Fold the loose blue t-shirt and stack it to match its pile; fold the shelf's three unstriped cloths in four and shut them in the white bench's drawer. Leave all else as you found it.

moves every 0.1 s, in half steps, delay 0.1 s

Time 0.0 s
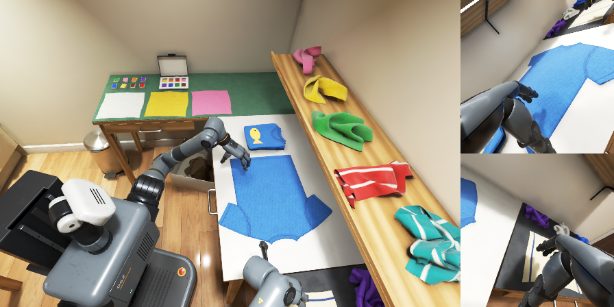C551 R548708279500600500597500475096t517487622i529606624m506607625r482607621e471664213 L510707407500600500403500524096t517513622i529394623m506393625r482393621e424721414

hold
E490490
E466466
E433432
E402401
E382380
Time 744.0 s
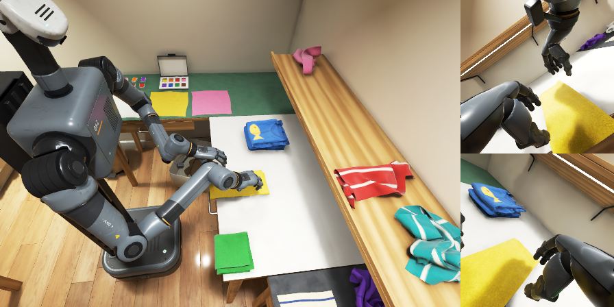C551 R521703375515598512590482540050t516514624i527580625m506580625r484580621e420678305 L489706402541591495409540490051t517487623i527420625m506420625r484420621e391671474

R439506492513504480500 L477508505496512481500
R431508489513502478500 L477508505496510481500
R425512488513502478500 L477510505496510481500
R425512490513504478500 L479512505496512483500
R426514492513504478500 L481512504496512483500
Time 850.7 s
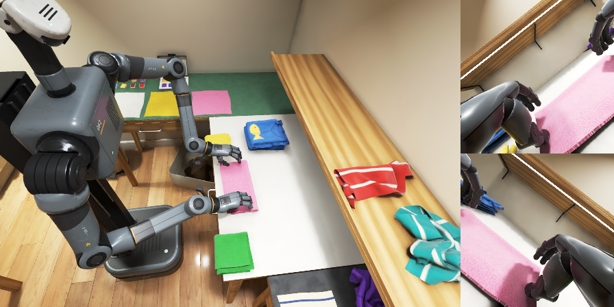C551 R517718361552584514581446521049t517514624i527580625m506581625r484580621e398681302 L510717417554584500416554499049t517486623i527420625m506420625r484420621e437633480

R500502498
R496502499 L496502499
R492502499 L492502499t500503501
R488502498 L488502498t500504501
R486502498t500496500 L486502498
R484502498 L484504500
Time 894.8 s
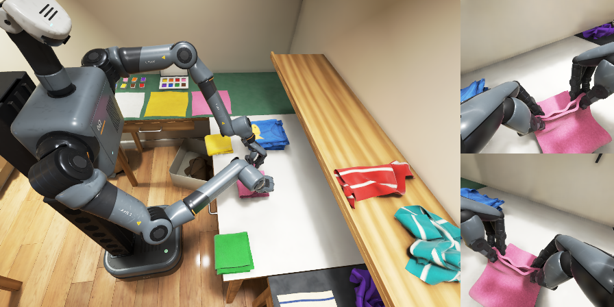C551 R536709381476591534597522512000t515536624i524551625m506552625r487548621e445668317 L534709404483591462403479492000t515466625i524450625m506448625r487452621e458600450

R510510499499502506500 L515508496501500506500e503524494
R510514499499504508500 L510514497501500508500e497544520
R512512502497504508500 L514512504501502508500
R512512504497502508500 L513512506501502508500
R512514504499502508500 L510516503501500508500
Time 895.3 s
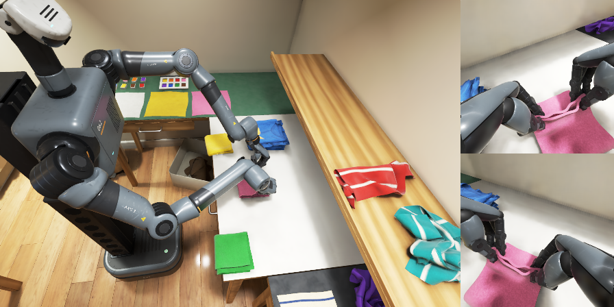C551 R539712381470589533595528509000t515536624i524551625m506552625r487548621e450666320 L538712404476590462404472492000t515466625i524450625m506448625r487452621e457611451

R510518501499502506500 L510516499499500506500
R510516499499500506500 L510514499499500506500
R508516499499500506500 L508514499
R508512501 L506514501499500504500
R504512503500500502500 L504512501
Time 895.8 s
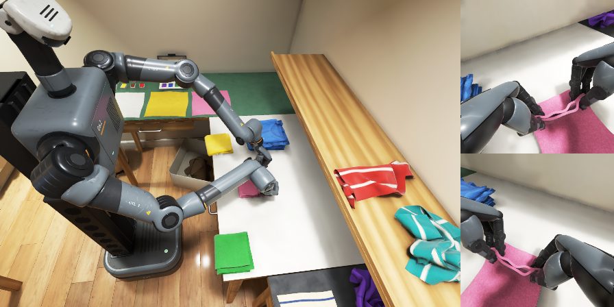C551 R542717381466588533594534508000t515536624i524551625m506552625r487548621e453662324 L540717404472588462406466492000t515466625i524450625m506448625r487452621e457620448

L502506500500500502500
hold
R500500498
hold
hold
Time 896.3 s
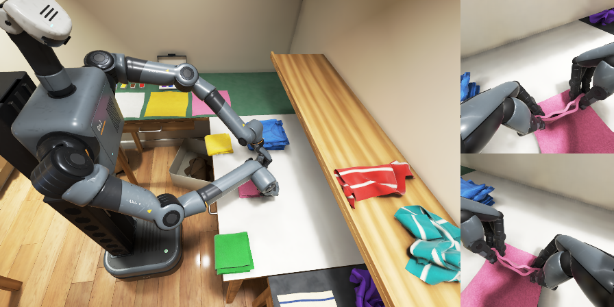C551 R542717381465588533594534508000t515536624i524551625m506552625r487548621e454662325 L540718404471588462406466492000t515466625i524450625m506448625r487452621e457622447

hold
L500498500
hold
L500498500
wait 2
R500500500501500494500t508540479i498476488m500488493r500501500 L502498502501500494500t507458478i498524488m500511494
R502500498502500488500t505525489i499490495m500498497r499509501 L502498502502500486500t504473488i499509496m500500498r499491501
R504498499500500486500t503498498i501513500m500512499r498523502 L502498502502500484500t502500498i501487501m500488500r498477501
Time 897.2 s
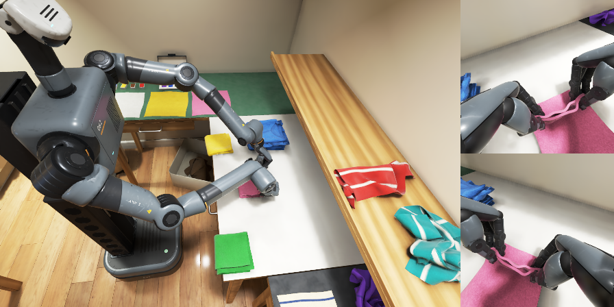C551 R542718381468589534595531508000t515536624i524551625m506552625r487548621e452663324 L541717405474589462405469492000t515466625i524450625m506448625r487452621e457619449

R504498499500500484500t502479500i502525501m500523501r497530500 L504498503500500486500t501520499i503472500m500477500r497470500
R504498499502500484500t502474500i502525499m500521499 L506500503500500484500t501525500m500480500r498476499
R504500501502500486500i502521498m500517499r499511498 L502500502500500486500t501522500i502479498m500483500r499488499e503476496
R504498501502500486500t500491499i501509498m500509499r500505499 L498502498500502488500t500509499i501492499m500491500r500496499e493504523
R504498499500500484500t500499500i500503500m500504501 L502502500500500486500t500501500r500499500e483534548
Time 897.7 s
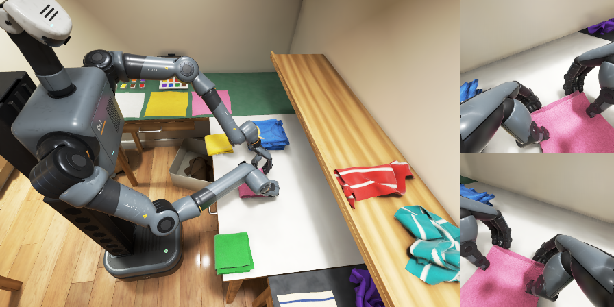C551 R544717381481592535598517508049t517513624i527579624m506578624r485579621e448667321 L542717405487592463402483492049t517487624i527421624m506423625r485421621e457615450

R506498501500500484500m500501501 L504500503500498484500t500499500r500499500
R506498501502500486500 L508496503500500484500i500501500
R506498501502500486500 L508496499500500484500
R508496499500502484500 L508496497500500484500
R506494499500502484500 L508496501500500486500
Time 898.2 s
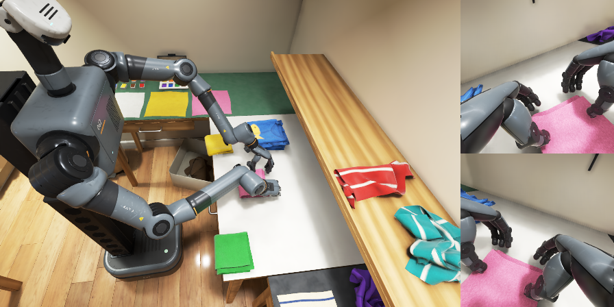C551 R546717381494593536600503508050t517513624i527580625m506580625r484581621e444669320 L544716405500594465400497492050t517487624i527420624m506420625r484420621e452626461

R506492501502500486500 L506494501500500486500
R506490501502500488500 L504490503500500486500
R504486501501500490500 L504484501499500490500
R502476500501500492500 L504476499499500492500
R502468498501500494500 L504468501501500492500
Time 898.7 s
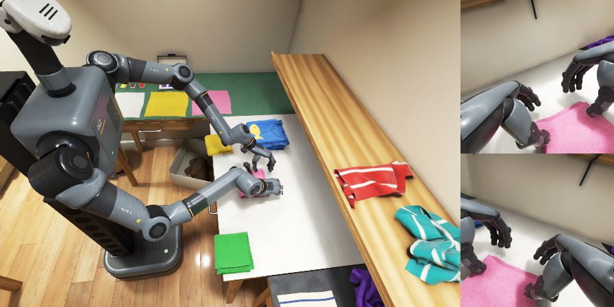C551 R548713381505593537599491508050t517513624i527580625m506580625r484581621e442671318 L546713405511593465401509492050t517487624i527420624m506420625r484420621e448631465

R502462498501500494500 L502462500501500494500
R502462500499500494500 L500462498499500496500
R500476500e504498488 L500474500499500496500
hold
hold
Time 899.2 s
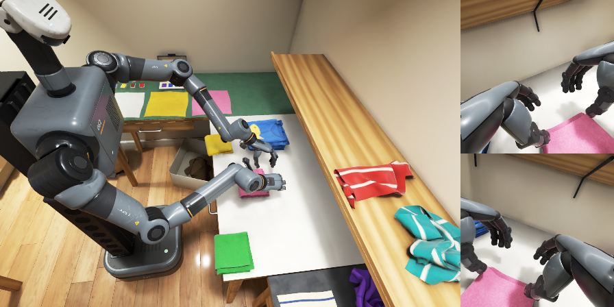C551 R549705381510593536599487508050t517513624i527580625m506580625r484581621e442671316 L547705405516592465401514492050t517487624i527420624m506420625r484420621e447629469

hold
R500498500
R498498498t500503500i500497500m500497500r500497500 Lt500503500i500497500m500497500r500497500
R494496487500498498500t500505500i500495500m500495500r500495500 L496500497502502500500t500505500i500495500m500495500r500495500
R488494474499496496500 L495500495506502503500
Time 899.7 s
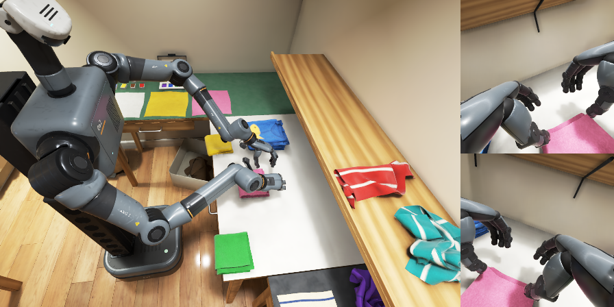C551 R549705381510593537599487508048t517514624i526579625m506579625r485579621e442671315 L547705405516592465401514492053t517488624i527419624m506418625r484418621e447629469

R485492466497494495500t500509499i500495500m500497499 L493498493506502503500
R481492461494494497500t500501500i500499500m500499500 L491498491506504503500
R478492458494494497500 L491500493508504503500
R476490458495492495500t500498500 L491498491508502503500e509480491
R471492460495492495500t500499500 L489498490508502503500e509480493
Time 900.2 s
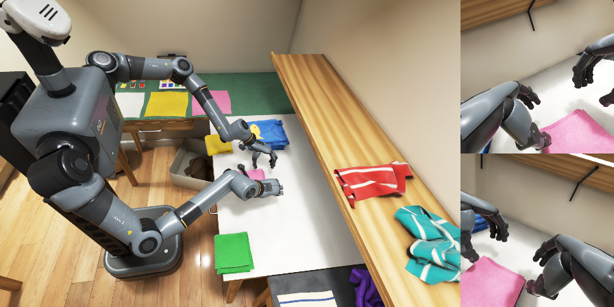C551 R544703370511594533598483514039t517519624i526575625m506575625r485576621e436671305 L544705404512595470401511495060t517491624i527415624m506415625r484415621e449625467

R467494459495492495500 L490498488508504501500e509482491
R463496462493492495500 L489500490508504503500e507484493
R460494466493492493500 L490498488508504503500e507484491
R456498469495494491500 L488500488510504503500
R451500473497496490500 L488498488510504503500
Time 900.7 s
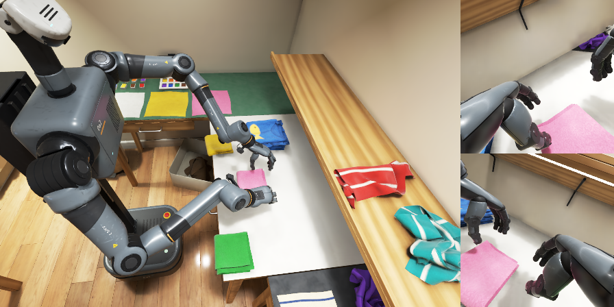C551 R534701360515595529595478522040t517519624i526575625m506575625r485576621e425672293 L541705401509597477400509499060t517491624i527415624m506415625r484415621e451620465

R443502474497498490500 L486500486510506503500
R439502475498498488500 L486500486510506503500
R435502475498498488500 L484502488510506503500
R433504476498498488500 L484504486510506503500
R432504478498498488500 L484506486510506503500
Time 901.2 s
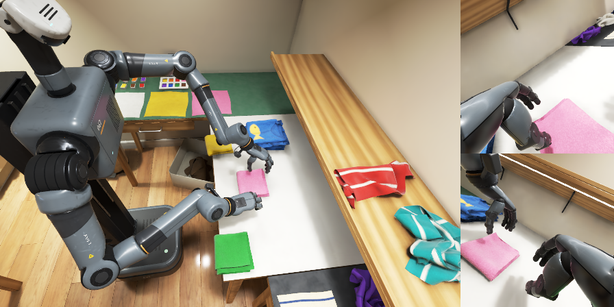C551 R518702352526593527591467525040t517519624i526575625m506575625r485576621e405673286 L537705397505599486400506506060t517491624i527415624m506415625r484415621e453617462

R432504482498498488500 L486506486510506503500
R434506484498498488500 L486508488510506503500
R437506489498498488500 L488510488510506501500
R439510491498500488500 L490510488508504501500
R440514494498504486500 L491508491508504503500
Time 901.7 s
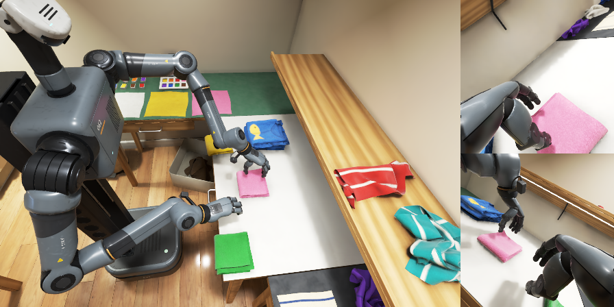C551 R500703348537589526586457527040t517519624i526575625m506575625r485576621e381672287 L533708394502600495401502512060t517491624i527415624m506415625r484415621e455616458

R442518498498506486500 L493510493508506503500
R446522498498506486500 L495510495508504503500
R447526501498506486500 L498512498504502501500e504496486
R449530501498504488500 L498514498502502500500e501502492
R453530501498504488500 L498516500e501510494
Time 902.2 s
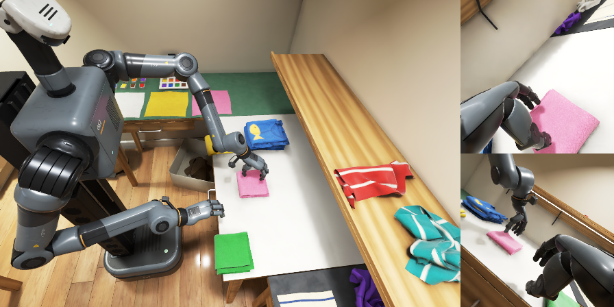C551 R485708347550584522580445524040t517519624i526575625m506575625r485576621e357669305 L532711392500600500401500515060t517491624i527415624m506415625r484415621e456615454

R457530502497504490500 L500518500500502500500
R459530504499504490500 L500518500
R463528505499504490500 L498518500
R467526505499504492500 L498516498
R473522504499504494500 L500514500
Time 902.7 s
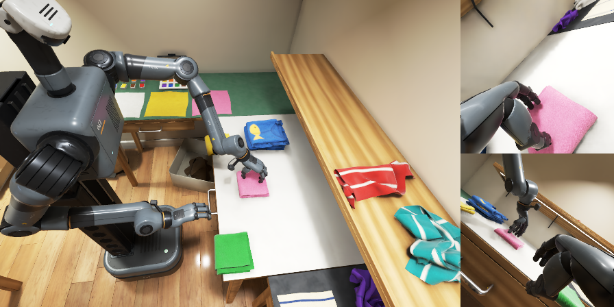C551 R474716347560578519575437522040t517519624i526575625m506575625r485576621e346663323 L532716392499600501401499516060t517491624i527415624m506415625r484415621e456619453

R486514502501502496500 L500508500
hold
R500500500
hold
hold
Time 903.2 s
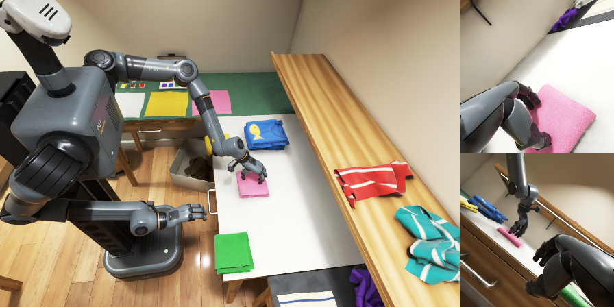C551 R471718348562576518574435521040t517519624i526575625m506575625r485576621e345662326 L532717392499600501401499516060t517491624i527415624m506415625r484415621e456620453

hold
L500502500
hold
L500502500
L500502500
hold
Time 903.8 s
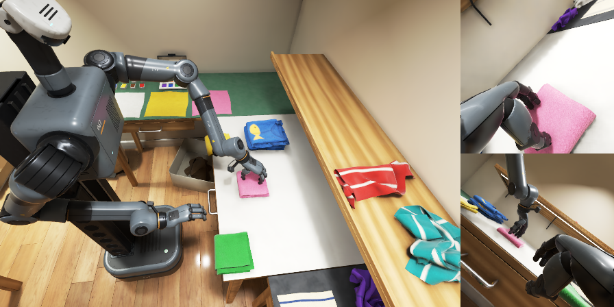C551 R471718348562576518574436521040t517519624i526575625m506575625r485576621e345662326 L532718392499600501401499516060t517491624i527415624m506415625r484415621e456621453

L500502500
L500504500
hold
hold
hold
L496500499
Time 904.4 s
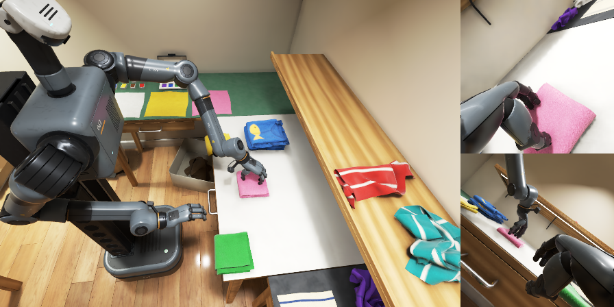C551 R471718348562576518574436521040t517519624i526575625m506575625r485576621e345662326 L532718392500600501401499516060t517491624i527415624m506415624r484415621e456621453

L492502499
L488504496
L484502496
L480502495
L480502495
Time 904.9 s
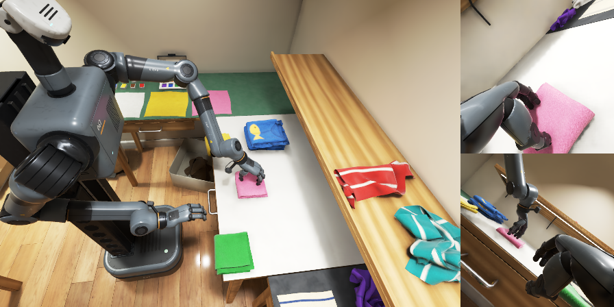C551 R471718348562576518574436521040t517519624i526575625m506575625r485576621e345662326 L528719391500600501401500516060t517491624i527415624m506415625r484415621e455622454

L479502493
L479502493
L477504493m500501500
L477502495
L475502494500498500500
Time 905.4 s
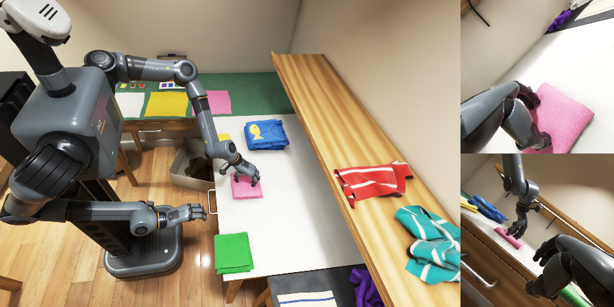C551 R471718348562576518574436521040t517519624i526575625m506575625r485576621e345662326 L522719389500600501401500516060t517491624i527415624m506415625r484415621e454622457

L473502492
L473502490
L473504492i500500501
L475502492
L475502492
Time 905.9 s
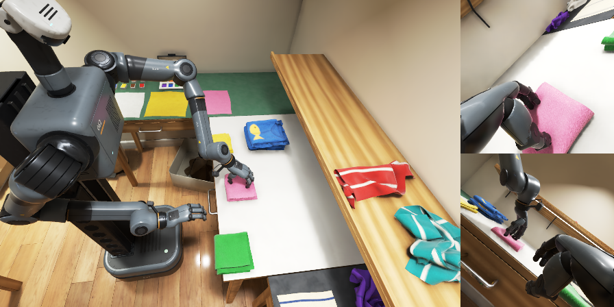C551 R471718348562576518574436521040t517519624i526575625m506575625r485576621e345662326 L515719387500600500401500515060t517491624i527415625m506415625r484415621e453623459

L473504492
L473502492500498500500i500501500
L473502492t500501500
L475504494
L477504495i500501499
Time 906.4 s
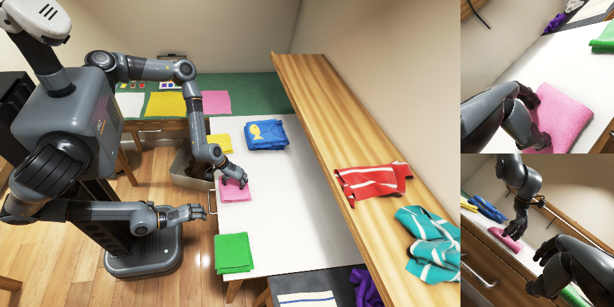C551 R471718348562576518574436521040t517519624i526575625m506575625r485576621e345662326 L508720385501600500401501514060t517491624i527415625m506415625r484415621e452624461

L477504493
L477504493
L477502493
L479502495498498502500
L482504495
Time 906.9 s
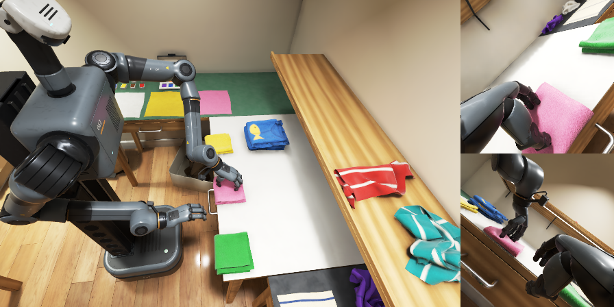C551 R471718348562576518574436521040t517519624i526575625m506575625r485576621e345662326 L502720383500600500401500513059t517491624i527416624m506415624r484415621e451626462

L484504496
L484504496i500500501
L488502498
L494502499
hold
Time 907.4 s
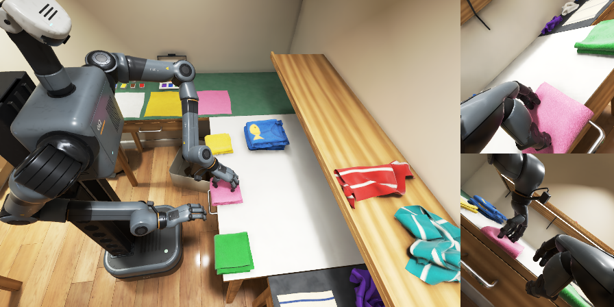C551 R471718348562576518574436521040t517519624i526575625m506575625r485576621e345662326 L499720382500600499401500513060t517491624i527415625m506415624r484415621e451627462

hold
L500484502500500500500i500500499
L500470502500498498500t500502500
L501462506503498496500t500501500
L501460510501498496500
L498466512501496494500t500499500
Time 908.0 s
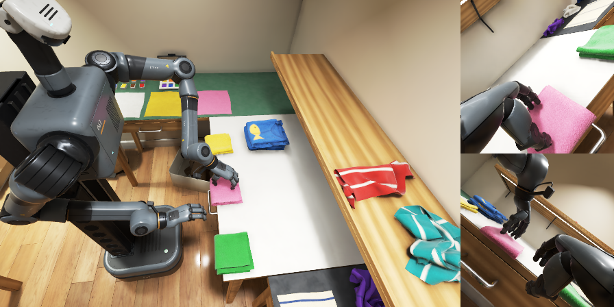C551 R471718348562576518574436521040t517519624i526575625m506575625r485576621e345662326 L499713383502600500401502512060t517492624i527415624m506415624r484415621e451623465

L496476516501496492500e496484516
L492482527499498492500e490484525
L486484538499498490500
L481486550499496490500
L477486559498496488500
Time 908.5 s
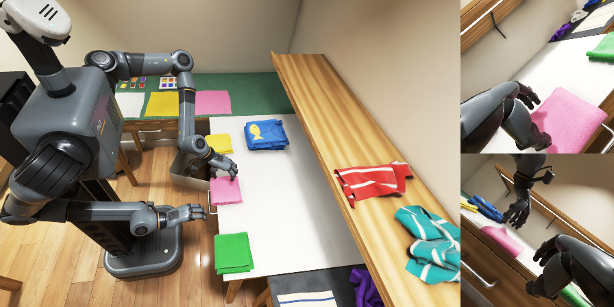C551 R471718348562576518574436521040t517519624i526575625m506575625r485576621e345663326 L497707391511599500401511509060t517492624i527415624m506415624r484415621e446620474

L475488565498496488500e460492557
L470490570500496488500e456488556
L470492572500496488500e449488557
L468496572500496488500e446492553
L468500566500496488500e447492549
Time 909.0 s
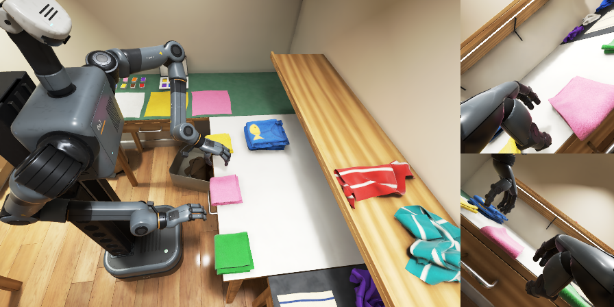C551 R471718348562576518574436521040t517519624i526575625m506575625r485576621e345662326 L490703410523597499403523505060t517492624i527415624m506415624r484415621e433617489

L469502562500496488500e450496539
L469502558500496486500e448498537
L468504554500494486500e453500530
L466506554500494488500
L468506552500494488500
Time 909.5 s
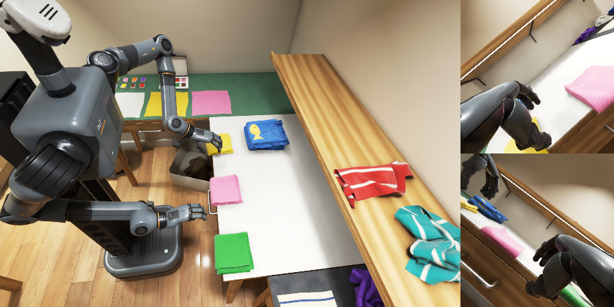C551 R471718348562576518574436521040t517519624i526575625m506575625r485576621e345662326 L481704426535594501406535501060t517492624i527415624m506415624r484415621e419616498

L467508550500494488500
L467510548502494488500
L469510544502494488500
L470512540499496490500
L471512536499496490500e464508511
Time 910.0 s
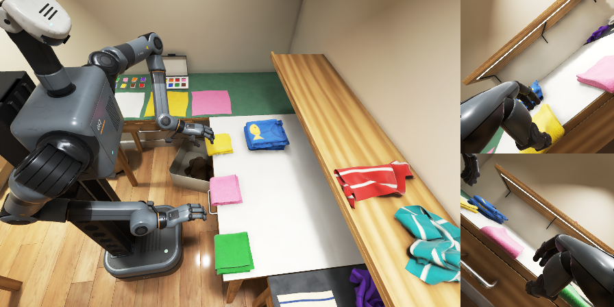C551 R471718348562576518574436521040t517519624i526575625m506575625r485576621e345662326 L472706440546589503411546496060t517492624i527415624m506415624r484415621e408617503

L473510535499496490500
L475510531501496492500
L480510525501496494500
L488506512
L495502503
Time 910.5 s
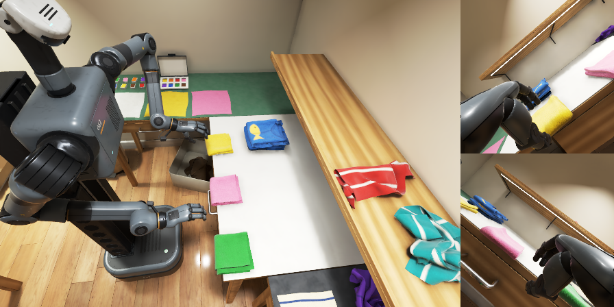C551 R471718348562576518574436521040t517519624i526575625m506575625r485576621e345663326 L466708448553585505415553493060t517492624i527415624m506415624r484415621e402618505

L500500500
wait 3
E494500
E476500
E448500
E416500
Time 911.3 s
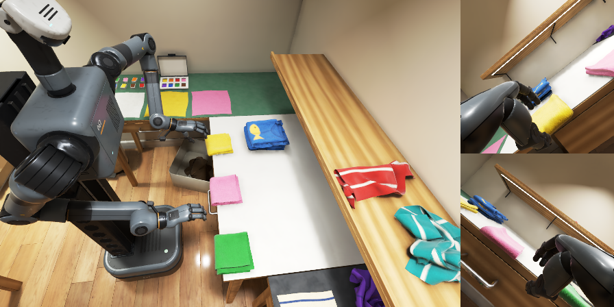C551 R471718348562576518574436521040t517519624i526575625m506575625r485576621e345663326 L466709448552585505415553493060t517492624i527415624m506415624r484415621e402618505

E388500
E364500
E349500
E343500
E346500
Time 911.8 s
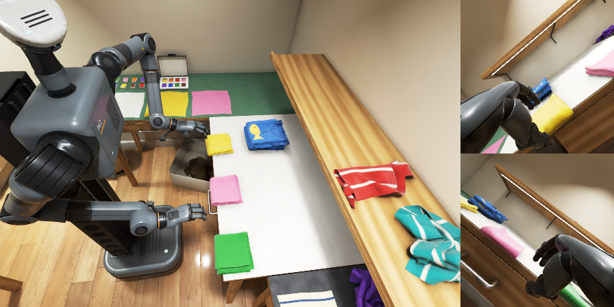C551 R471718348562576518574436521040t517519624i526575625m506575625r485576621e345663326 L466709448552585505415553493060t517492624i527415624m506415624r484415621e402618505

E358500
E378500
E404500
E437500
hold
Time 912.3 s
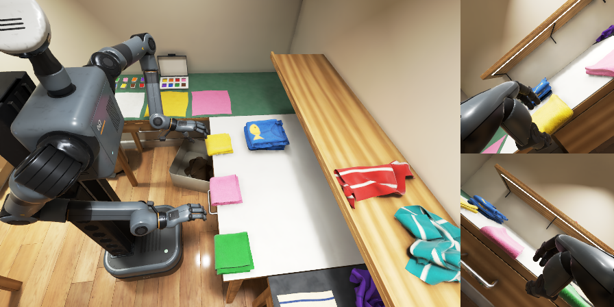C551 R471718348562576518574436521040t517519624i526575625m506575625r485576621e345663326 L466709448552585505415553493060t517492624i527415624m506415624r484415621e402618505

hold
hold
hold
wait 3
L502500500
R504500501 L504500501 B498500500
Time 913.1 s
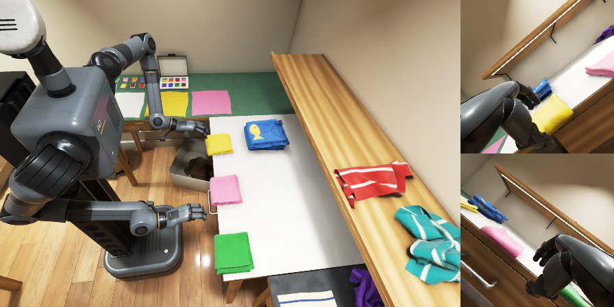C551 R471718348562576518574436521040t517519624i526575625m506575625r485576621e345663326 L466709448552585505415553493060t517492624i527415624m506415624r484415621e402618505

R508500502 L508500502 B496500500
R508500500 L510500500 B495500500
R512498501 L512498501 B494500499
R516500501 L516500501 B492500499
R518500502 L520500502 B490500499
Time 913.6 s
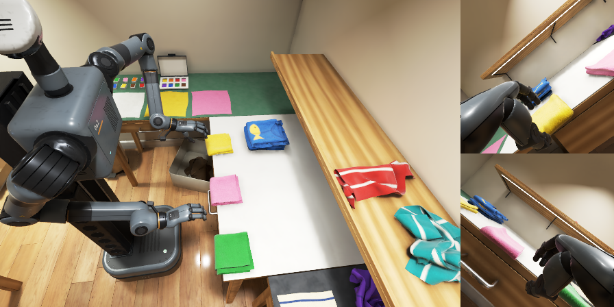C551 R472718348562576518574436521040t517519624i526575625m506575625r485576621e344665325 L466709448552585505415553493060t517492624i527415624m506415624r484415621e400618504

R522500503 L522500503 B489500499
R524500503 L524500503 B487500499
R526500504 L526498504 B486500499
R528498504 L528498504 B486500499
R528498504 L528500504e515498495 B485500499
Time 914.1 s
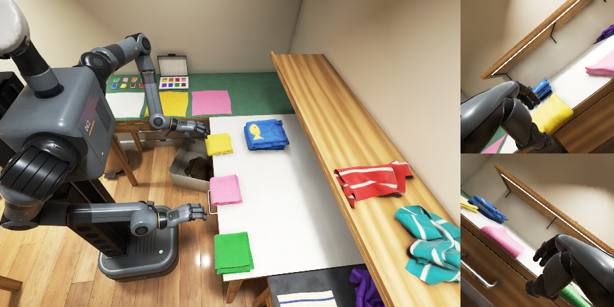C551 R472718348562576518574435521040t517519624i526575625m506575625r485576621e342669323 L466709448552585505415553493060t517492624i527415624m506415624r484415621e395618502

R532500503 L532500505e515498495 B484500499
R532500503 L532500505e513498497 B484500499
R530500504 L530500504e513498497 B484500500
R531500507 L530498504 B484500500
R531498507 L529498506 B485500500
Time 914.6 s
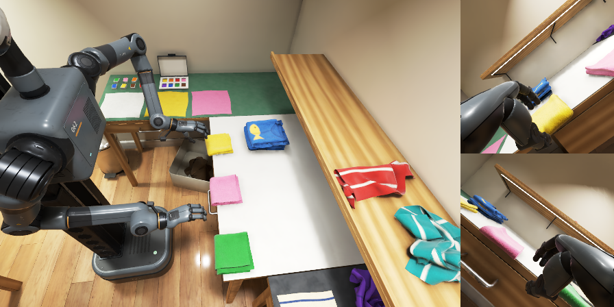C551 R471718348562577518574436521040t517519624i526575625m506575625r485576621e341674321 L466709448552585505415553493060t517492624i527415624m506415624r484415621e390618500

R530498504 L530500504 B485500500
R528500504 L530500504 B485500500
R526500504 L528500504 B486500500
R524500503 L526500504 B487500500
R524500503 L524500503 B488500500
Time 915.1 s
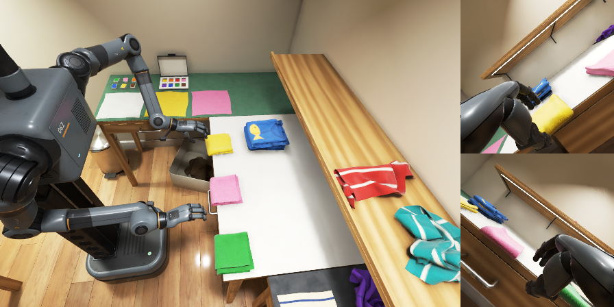C551 R471718348562576518574436521040t517519624i526575625m506575625r485576621e340677320 L466709448552585505415553493060t517492624i527415624m506415624r484415621e385619497

R522500503 L520500502 B489500500
R518500502 L518500502 B491500501
R516500501 L516498501e511494496 B492500501
R512500503 L511498504 B494500501
R508500502 L508500502 B495500500
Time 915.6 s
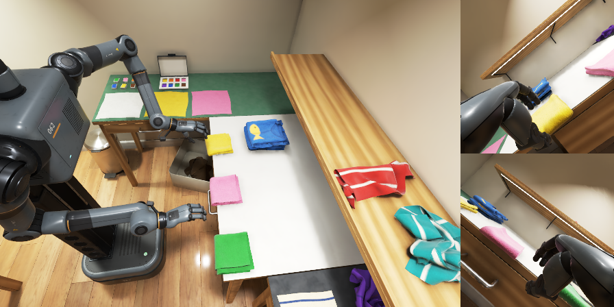C551 R471718348562577518574436521040t517519624i526575625m506575625r485576621e340679319 L466708448552585505415553493060t517492624i527415624m506415624r484415621e383618496

R506500501 L506502499
hold
L500500502
hold
hold
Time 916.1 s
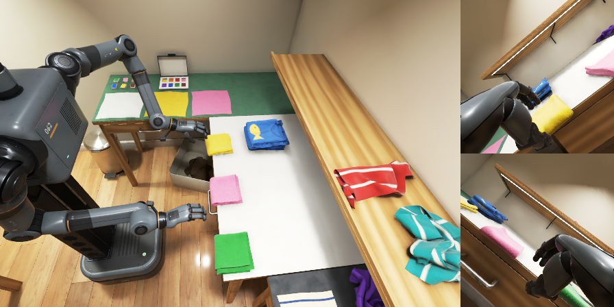C551 R471718348562577518574436521040t517519624i526575625m506575625r485576621e340679319 L466709448552585505415553493060t517492624i527415624m506415624r484415621e382618495

hold
R500500500 L502500500
R504500501 L504500501 B498500500
R508500502 L508500500 B496500500
R510498500 L510498500 B495500500
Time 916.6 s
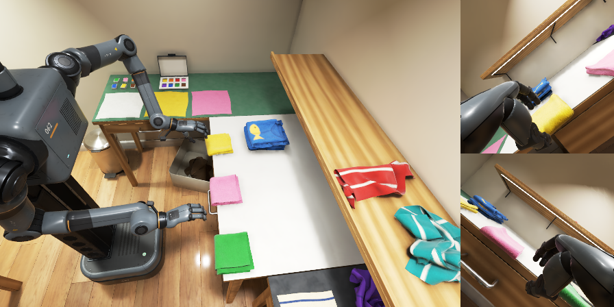C551 R472718348562577518574436521040t517519624i526575625m506575625r485576621e340680319 L466709448552585505415552493060t517492624i527415624m506415624r484415621e382619495

R514498501 L512498503 B493500499
R518500502 L518500502 B491500499
R518500502 L522500501 B490500499
R522500503 L524498503 B489500499
R526500504 L523498505 B487500500
